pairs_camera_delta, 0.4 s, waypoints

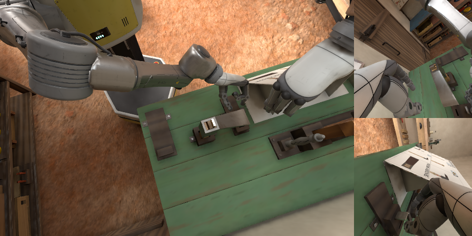R 217 -50 632, 30 82 49, 94 -35 1, 18, tips 15 26 134, 16 75 135, 7 47 80, -11 44 71. L 231 -37 394, 15 40 90, 79 -60 14, 17, tips 15 -28 134, 17 -75 136, 7 -47 80, -11 -43 71. Base. Camera 692, -4 -27 -96

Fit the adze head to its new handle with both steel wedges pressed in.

R: position x=+15 y=+19 z=+14 grip=-1 thumb thumb_x=+0 thumb_y=+1 thumb_z=+0 index index_x=+0 index_y=+0 index_z=+0 middle middle_x=+0 middle_y=+0 middle_z=+0 ring ring_x=+0 ring_y=+1 ring_z=+0 | L: position x=+0 y=+0 z=+0 thumb thumb_x=+0 thumb_y=+0 thumb_z=+0 index index_x=+0 index_y=+0 index_z=+0 middle middle_x=+0 middle_y=+0 middle_z=+0 ring ring_x=+0 ring_y=+0 ring_z=+0 | base forward=+0 left=+0 turn_left=+0.0
